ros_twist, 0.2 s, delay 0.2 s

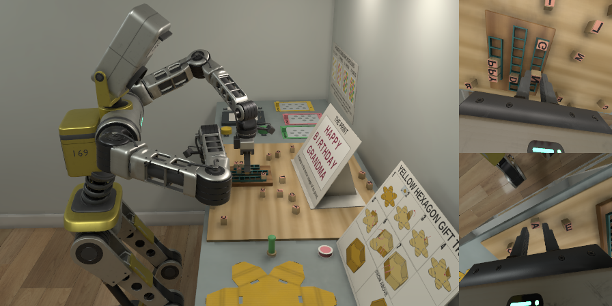R 318 -96 60, 0 0 -100, 39 92 0, 28. L 453 40 78, 0 0 -100, -15 -99 0, 19. Base. Camera 223 -1328 790, 11 90 -43, 99 -14 -3

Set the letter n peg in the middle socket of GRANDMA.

right_twist: {linear: {x: -0.002, y: 0.001, z: -0.043}, angular: {x: 0.00, y: 0.00, z: 0.00}}
right_gripper: {position: 0.028}
left_twist: {linear: {x: -0.001, y: 0.001, z: -0.035}, angular: {x: 0.01, y: 0.01, z: 0.10}}
left_gripper: {position: 0.014}
cmd_vel: {linear: {x: 0.000, y: 0.000}, angular: {z: 0.00}}
